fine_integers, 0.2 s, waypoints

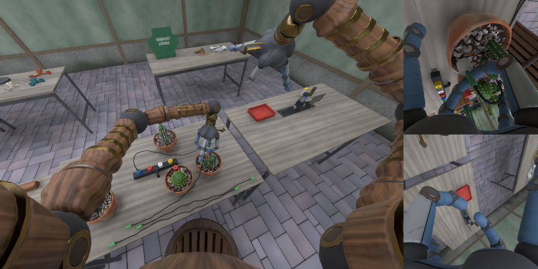R 702 -223 619, 57 2 -82, 67 -58 46, 25, tips 0 -22 163, 144 0 159, 0 22 163, -144 0 159. L 570 -6 162, -52 15 -84, -28 -96 1, 7, tips 0 13 161, 115 0 177, -3 -14 162, -116 0 177. Base. Camera 114 0 892, 63 2 -77, 3 -100 0
70177,-22317,61898,24604,12756,7894,2515,0,-2230,16272,14405,2,15939,1,2245,16293,-14404,2,15939,56972,-577,16157,-29117,4211,8633,695,0,1282,16055,11537,12,17704,-310,-1373,16159,-11572,32,17696,0,0,0

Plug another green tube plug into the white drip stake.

70206,-22307,61872,24603,12762,7868,2569,0,-2257,16280,14659,2,15692,1,2309,16296,-14658,2,15693,57079,-582,16158,-29104,4176,8614,760,0,1363,16042,11527,12,17713,-310,-1473,16158,-11532,32,17714,-2,5,-2
